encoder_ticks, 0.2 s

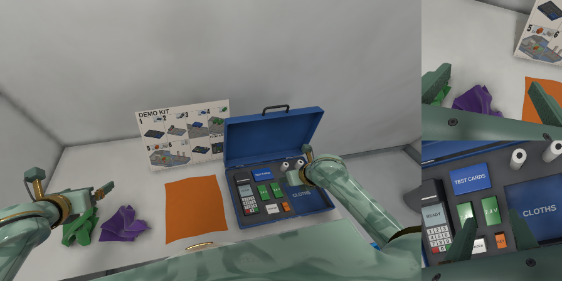R joints -22 36 3 123 54 -91 45, 308 -365 160, 34 -2 -94, -2 -100 1, 46. L joints -19 37 -2 141 41 -89 56, 353 297 278, 67 0 -74, -1 -100 -1, 110. Torso joints 517. Base. Head -12 52. Camera 96 -16 748, 61 -12 -78, -20 -98 0
1795,2455,2081,3443,2662,1015,2558,46,1830,2466,2024,3656,2510,1040,2682,110,517,0,0,2048,1917,2635

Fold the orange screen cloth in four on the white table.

1803,2457,2077,3439,2666,1014,2554,46,1832,2464,2022,3657,2509,1037,2684,110,517,1,1,2042,1917,2635
